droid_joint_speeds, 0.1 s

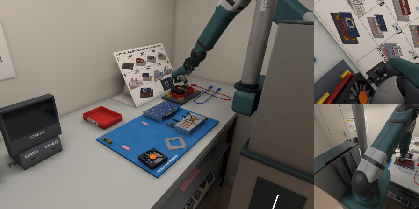R joints -77 47 101 -5 -18, 198 592 65, 19 -1 -98, -2 100 -1, 45, tips 15 5 124, 15 85 125, 6 45 62. Torso joints 714. Base. Camera -747 20 478, 72 55 -43, 61 -79 2

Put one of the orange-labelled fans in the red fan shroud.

[0.00, 0.00, 0.00, 0.00, 0.00, 0.69, 0.000, 0.000, 0.000, 0.000, 0.000, 0.000, 0.000, 0.000, 0.000, 0.000, 0.000, 0.000, 0.00]
